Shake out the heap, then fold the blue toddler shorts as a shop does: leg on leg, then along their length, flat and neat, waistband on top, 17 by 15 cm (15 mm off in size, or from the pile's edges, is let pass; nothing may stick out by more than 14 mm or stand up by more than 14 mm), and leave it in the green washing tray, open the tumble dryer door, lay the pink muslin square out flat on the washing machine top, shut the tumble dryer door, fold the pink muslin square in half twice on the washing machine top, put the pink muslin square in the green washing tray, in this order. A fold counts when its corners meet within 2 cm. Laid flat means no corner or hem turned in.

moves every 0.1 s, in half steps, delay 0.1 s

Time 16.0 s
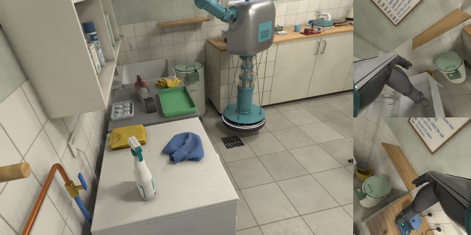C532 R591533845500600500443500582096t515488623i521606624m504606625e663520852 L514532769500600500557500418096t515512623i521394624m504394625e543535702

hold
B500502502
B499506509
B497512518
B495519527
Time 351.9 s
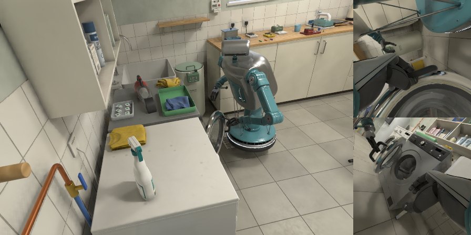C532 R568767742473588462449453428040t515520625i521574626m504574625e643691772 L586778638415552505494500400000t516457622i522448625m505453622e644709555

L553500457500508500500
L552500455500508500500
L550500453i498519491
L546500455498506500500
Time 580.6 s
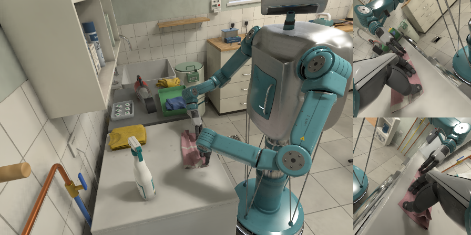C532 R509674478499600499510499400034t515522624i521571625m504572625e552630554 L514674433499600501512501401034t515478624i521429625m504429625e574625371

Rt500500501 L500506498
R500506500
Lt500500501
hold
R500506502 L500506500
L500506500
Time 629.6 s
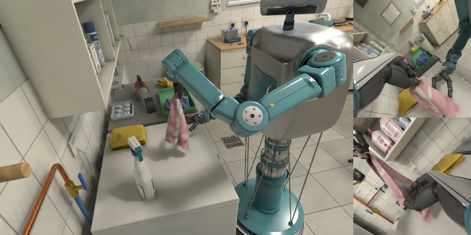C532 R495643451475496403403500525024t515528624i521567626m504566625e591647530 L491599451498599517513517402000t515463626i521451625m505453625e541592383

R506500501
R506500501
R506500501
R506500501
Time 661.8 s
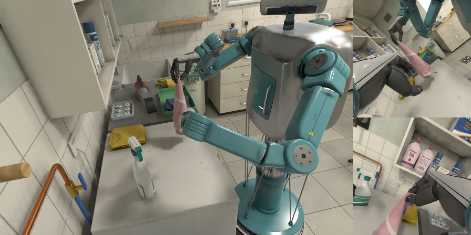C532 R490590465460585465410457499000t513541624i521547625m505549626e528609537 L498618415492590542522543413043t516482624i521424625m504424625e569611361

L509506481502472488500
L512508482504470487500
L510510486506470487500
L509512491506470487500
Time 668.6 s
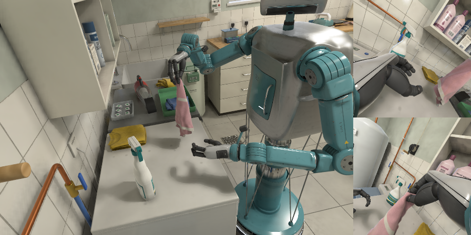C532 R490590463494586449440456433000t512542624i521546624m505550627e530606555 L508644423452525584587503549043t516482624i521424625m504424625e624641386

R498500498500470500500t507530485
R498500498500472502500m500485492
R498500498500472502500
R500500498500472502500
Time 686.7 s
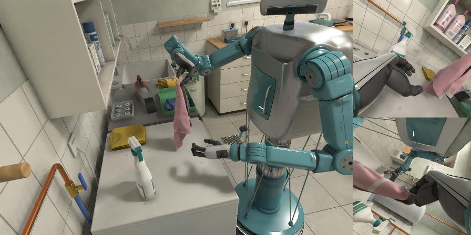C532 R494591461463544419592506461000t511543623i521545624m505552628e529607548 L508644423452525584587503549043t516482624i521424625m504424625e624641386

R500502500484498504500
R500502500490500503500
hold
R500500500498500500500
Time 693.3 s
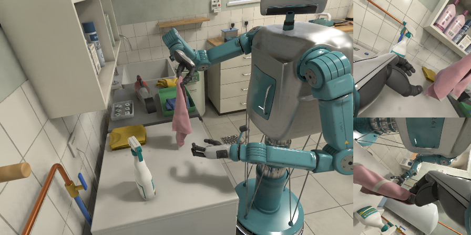C532 R494592461464566434593518467000t510542623i521544623m505552628e522593542 L508644423452525584587503549043t516482624i521424625m504424625e624641386

R500498498528500498500
R499496496528500500500
R501498496528498500500
R501498496530498498500e491450475
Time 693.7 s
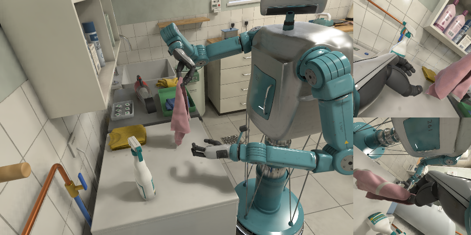C532 R494592461465578448593523472000t510542623i521544623m505552628e519585536 L508644423452525584587503549043t516482624i521424625m504424625e624641386

R501498496530498498500e491442479
R501498496528500500500e493442481
R499500496526500500500e497448480
R499500496524498499500e499450476
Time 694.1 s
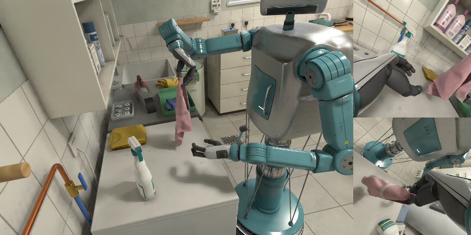C532 R495592461466587466593528478000t510542623i521544623m505551628e518573532 L508644423452525584587503549043t516482624i521424625m504424625e624640386

R500498498522498499500e501456480
R502500498518500500500
R502500498512500498500e502476488
R500500500506500499500
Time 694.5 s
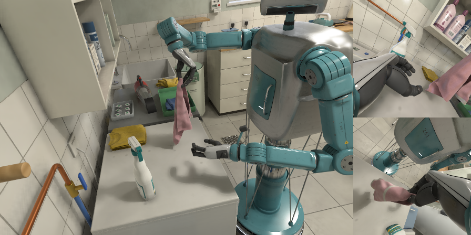C532 R495592461467592478594530483000t510542623i521544623m505551628e518566528 L508644423452525584587503549043t516482624i521424625m504424625e624641386

hold
L500500500
hold
hold
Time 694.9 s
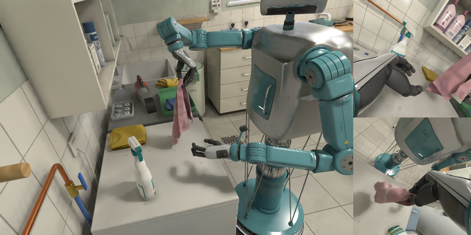C532 R495592461467592480594530484000t510542623i521544623m505552628e518565528 L508644423452525584587503549043t516482624i521424625m504424625e624641386

hold
hold
hold
hold
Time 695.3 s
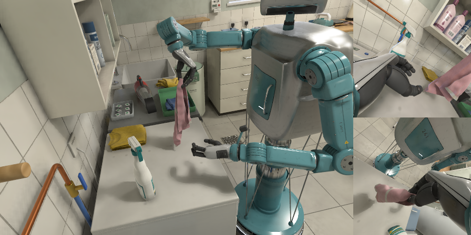C532 R495592461467592480594530484000t510542623i521544623m505552628e518565528 L508644423452525584587503549043t516482624i521424625m504424625e624641386

hold
hold
hold
hold
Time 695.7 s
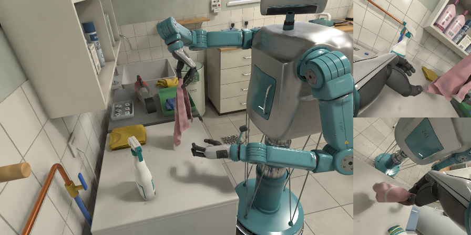C532 R495592461467592480594530484000t510542623i521544623m505552628e518565528 L508644423452525584587503549043t516482624i521424625m504424625e624641386

hold
hold
hold
hold
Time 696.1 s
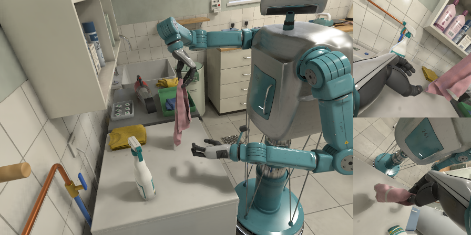C532 R495592461467592480594530484000t510542623i521544623m505552628e518565528 L508644423452525584587503549043t516482624i521424625m504424625e624641386

hold
hold
hold
hold
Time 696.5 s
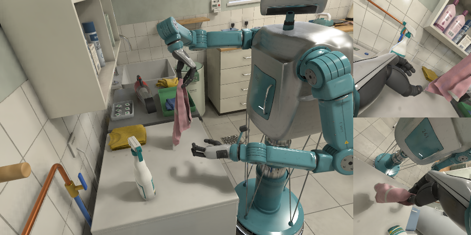C532 R495592461467592480594530484000t510542623i521544623m505552628e518565528 L508644423452525584587503549043t516482624i521424625m504424625e624641386

hold
hold
hold
hold
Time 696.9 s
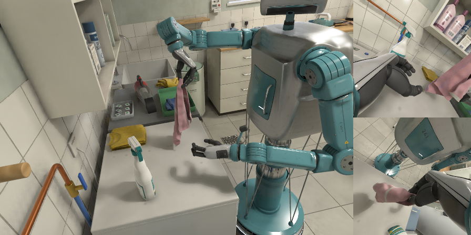C532 R495592461467592480594530484000t510542623i521544623m505552628e518565528 L508644423452525584587503549043t516482624i521424625m504424625e624641386

hold
hold
hold
hold
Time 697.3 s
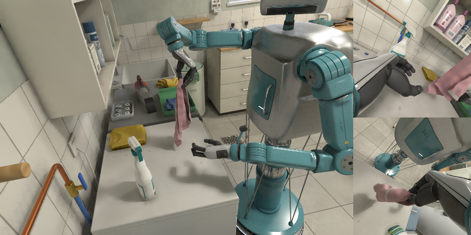C532 R495592461467592480594530484000t510542623i521544623m505552628e518565528 L508644423452525584587503549043t516482624i521424625m504424625e624641386

hold
hold
hold
hold
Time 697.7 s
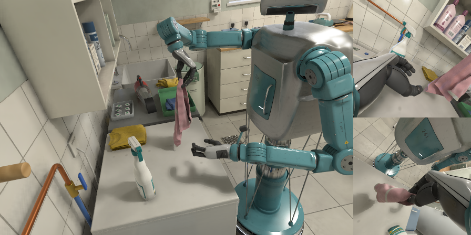C532 R495592461467592480594530484000t510542623i521544623m505552628e518565528 L508644423452525584587503549043t516482624i521424625m504424625e624641386

hold
hold
hold
hold
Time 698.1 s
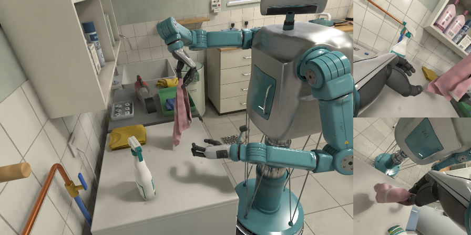C532 R495592461467592480594530484000t510542623i521544623m505552628e518565528 L508644423452525584587503549043t516482624i521424625m504424625e624641386

hold
hold
L499500504502504500500t500496500i500505500m500505500
L497500510502508500500
L494500515504512501500i500505500
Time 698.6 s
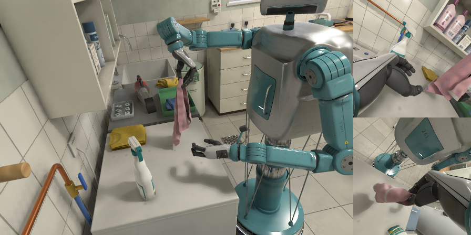C532 R495592461467592480594530484000t510542623i521544623m505552628e518565528 L508644424454525585588503547039t516480624i521427626m504427625e623640384

L491500521506518501500t500497500i500505500m500505500
L489502526508522501500t499497500
L488502528510524501500
L488504530510524499500t500497500
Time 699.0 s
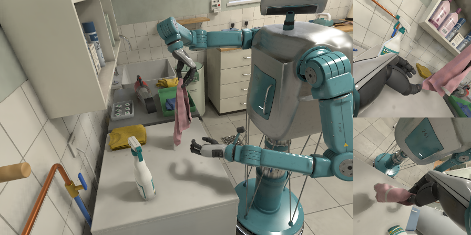C532 R495592461467592480594530484000t510542623i521543623m505552628e518565528 L507644429465520592594502535029t515477624i521432626m504432625e615636373

L488502530510524499500t500497500i500503499m500501500
L488502532510526501500t500499500i500500499m500500501
L488500532510526503500t500498500i500502500m500501500
L490500530510524501500t500499500i500498500m500499500
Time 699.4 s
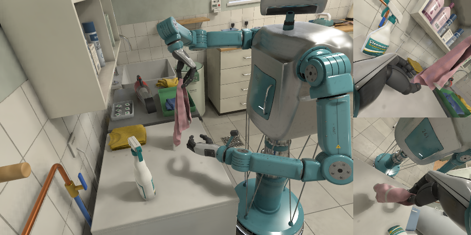C532 R495592461467592480594530484000t510542623i521543623m505552628e518565528 L505644436483513598598500518026t515474624i521434625m504433626e606638376

L491500525508520501500i500499501
L494500519506514501500m500499500
L496500513504510501500
L497500506502506500500
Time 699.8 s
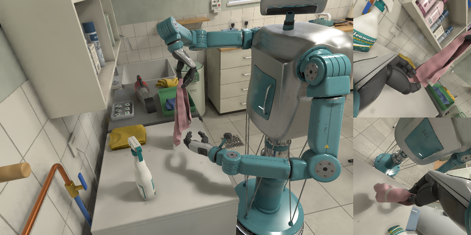C532 R495592461467592480594530484000t510542623i521543623m505552628e518565528 L504644440495507600600500505026t515474624i521433626m504432625e600639380

hold
hold
hold
R500500500504498501500
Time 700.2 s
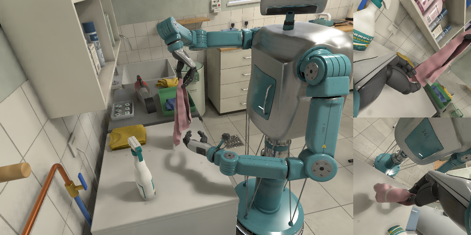C532 R495592461467592480594530484000t510542623i521543623m505551628e518565528 L504644441497507600600500503026t515474624i521433626m504432625e600639380

R500500500506496503500e501484494
R502500500508492503500
R503502504513490504500e502476488
R503502504517488506500e506470487
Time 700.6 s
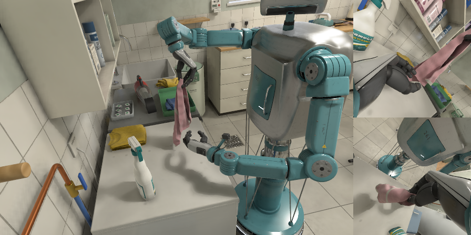C532 R495592462466592484594533491000t510542623i521543623m505552628e518562526 L504644441497507600600500503026t515474624i521433626m504432625e600639380

R501500504517486508500e506464481
R500500502519484509500e507464481
R502502502519484509500e509466479
R503502504519486507500e512466482
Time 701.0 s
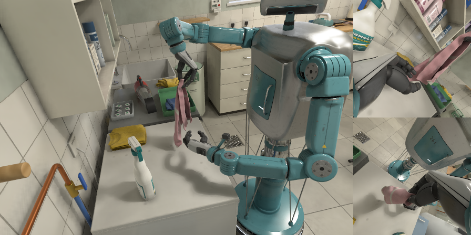C532 R495592463461592492592539505000t510542623i521543623m505552628e520555522 L504644441497507600600500503026t515474624i521433626m504432625e600639380

R503502504519486507500t509530485e511468480
R503502504519486507500e513468480
R502500502517484508500e513468478
R503502504519484507500m500483490e513474478
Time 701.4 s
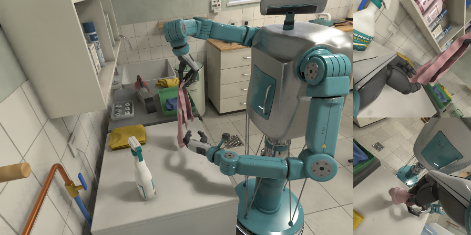C532 R495593464456590500588543521000t509542623i521543623m505552628e523548518 L504644441497507600600500503026t515474624i521433626m504432625e600640380

R503502504519486507500
R503502504517488508500
R503502504515488506500
R500500502511490505500
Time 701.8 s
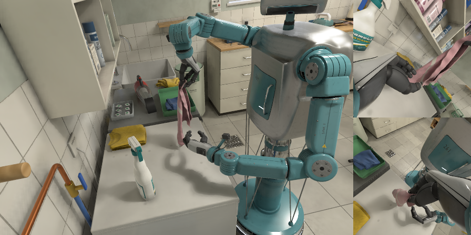C532 R496593465451587507583544535000t509542623i521542623m505552628e524546514 L504644441497507600600500503026t515474624i521433626m504432625e600639380

R500500502506494503500
R500500500505498503500
hold
L500500500
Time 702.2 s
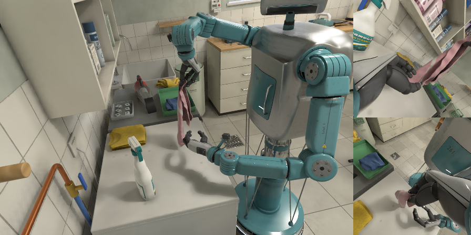C532 R496593465449586509581544538000t509542623i521542623m505552628e525545513 L504644441497507600600500503026t515474624i521433626m504432625e600639380

hold
hold
hold
hold
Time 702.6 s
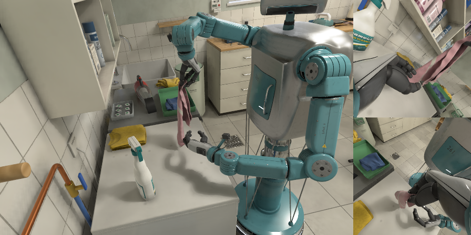C532 R496593465449586509581544538000t509542623i521542623m505552628e525545513 L504644441497507600600500503026t515474624i521433626m504432625e600639380

hold
hold
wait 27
L500500502500498500500
L500502502500494500500
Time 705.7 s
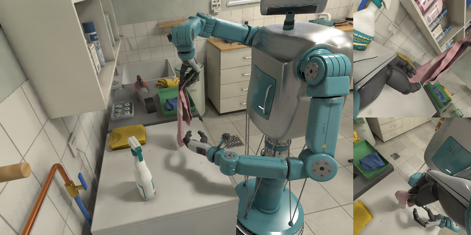C532 R496593465450586509581544538000t509542623i521542623m505552628e525545513 L504644441497507600600500503026t515474624i521433626m504432625e600639380

L503504506502490500500
L503504508504486499500
L503502508504482501500
L503502508504480501500
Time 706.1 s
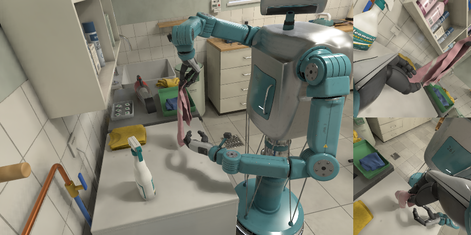C532 R496593465450586509581544538000t509542623i521542623m505552628e525545513 L504644442489505599599500511026t515474624i521433626m504432625e604641382

L503504510504480501500
L503504510504480501500
L503502510504482501500
L503502508504484499500
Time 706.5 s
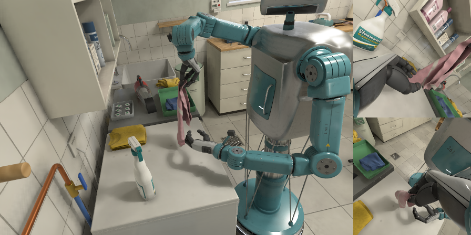C532 R496593465450586509581544538000t509542623i521542623m505552628e525545513 L504645444474502597597500526026t515474624i521433626m504432625e610643387

L503502506502488500500
L501502504502490500500
hold
hold
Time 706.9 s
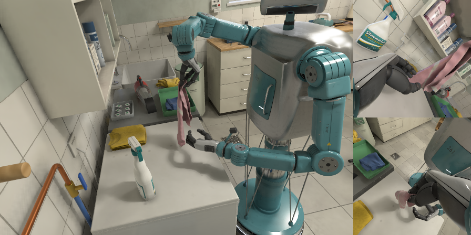C532 R496593465450586509581544538000t509542623i521542623m505552628e525545513 L504645445466501594594500534026t515474624i521433626m504432625e612643390

hold
hold
Le497500494
Le490492473
Le484486458
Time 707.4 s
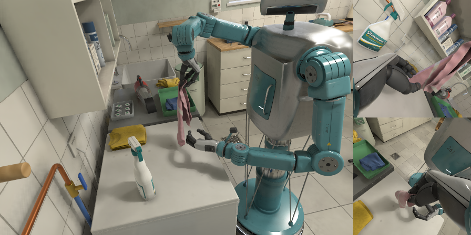C532 R496593465450586509581544538000t509542623i521542623m505552628e525546513 L504645445466500594594500534026t515474624i521433626m504432625e611643387

Le484484458
Le485486466
Le488488473
Le489490479
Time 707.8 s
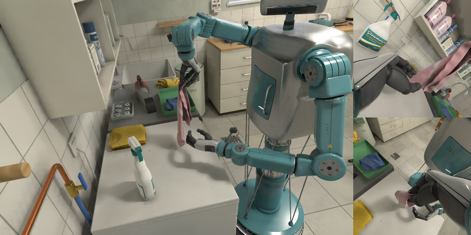C532 R496593465449586509581544538000t509542623i521542623m505552628e525545513 L504645445466501594594500534026t515474624i521433626m504432625e608640380

Le492492485
Le492494487
Le492496489
hold
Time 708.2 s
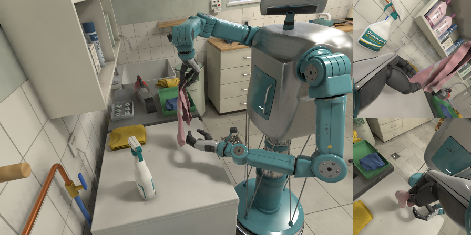C532 R496593465450586509581544538000t509542623i521542623m505552628e525546513 L504645445466501594594500534026t515474624i521433626m504432625e607639377

L500500502i500502500e498498498
L501502506502498502500t500495499i500505499m500502499e501504510
L499504508505496503500t500499500i500502500m500501500
L498508514506492503500t500495499i500504499m500502500
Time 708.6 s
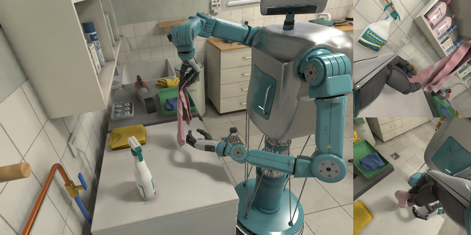C532 R496593465449586509581544538000t509542623i521542623m505552628e525546513 L504646446465499594594500535021t515471624i521436625m504433625e607639379

L494508519509490505500t500501500i500499500
L495510523511490505500t500499500i500501500
L495510523513488506500t500502501i500498500
L495510525513486506500t500501501e526522601
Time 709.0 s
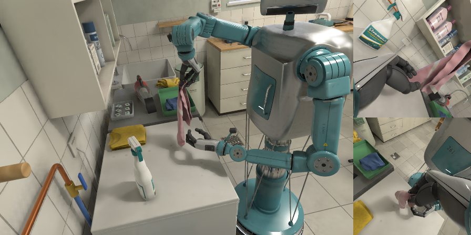C532 R496593465450586509581544538000t508542623i521542623m505552628e525546513 L502647450458490590591501542020t515471624i521436625m504435625e611645393

L496508527511486505500e522516602
L496504527508490503500e513508581
L495502525506492503500e504502556
R500500500 L495498525e497500537
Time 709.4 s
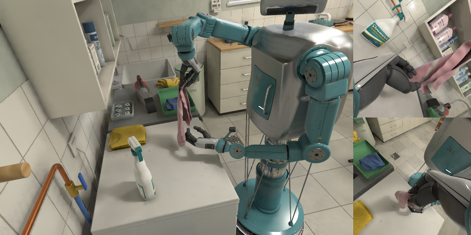C532 R496593465450586509581544538000t508542623i521542623m505552628e525546513 L501648455452483586587500549022t515472624i521435625m504435625e614647410

L495498525
L495496525
L495496525
L495498525
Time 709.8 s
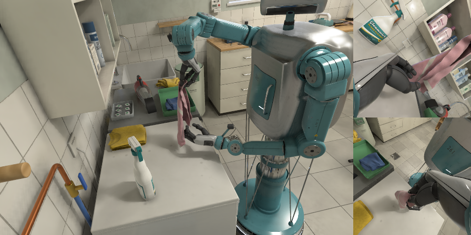C532 R496593465449586509581544538000t508542623i521542623m505552628e525545513 L500647460451483586587500550022t515472625i521435625m504435625e613647415

L495498525
L495498523e491500507
L496500519e492500503
L498500512e494500501
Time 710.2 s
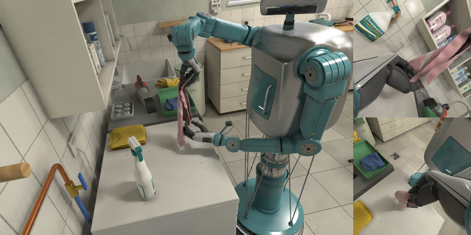C532 R496593465450586509581544538000t508542623i521542623m505552628e525545513 L499647465451483586587500550022t515472625i521435625m504435625e611647417

L499500508
hold
hold
hold
hold
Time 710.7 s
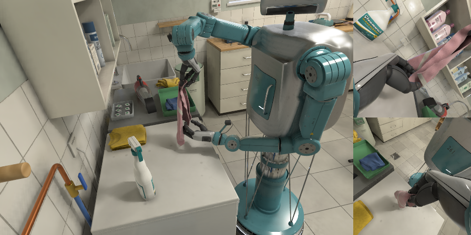C532 R496593465449586509581544538000t508542623i521542623m505552628e525545513 L499647466451483586587500550022t515472625i521435625m504435625e611647418

hold
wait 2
L500500502t500496500i500502500m500503500
Lt500494500i500504500m500505500
L499500504
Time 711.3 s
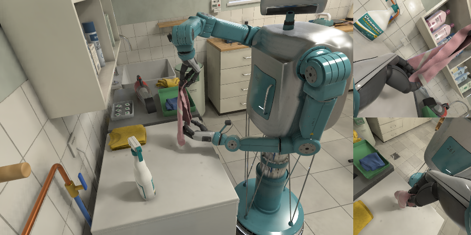C532 R496593465450586509581544538000t508542623i521542623m505552628e525545513 L499647466451483586587500550019t515470625i521436625m504436625e611646418

L499500504t500495500i500504500m500505500e495502495
Lt500495500i500504500m500505500
Lt500495500i500504500m500505500
Lt500495500i500504500m500505500
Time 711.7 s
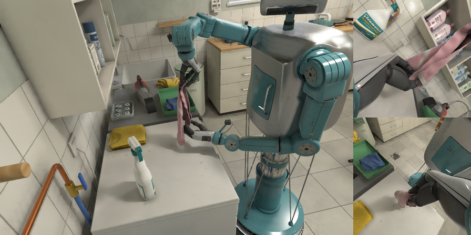C532 R496593465450586509581544538000t508542623i521542623m505552628e525546513 L499647467451483586587500550007t515464625i521441625m504442625e610647417

Lt500495500i500504500m500505500
Lt500495500i500504500m500505500
Lt500495500i500505500m500505500
Lt500495500i500505500m500505500
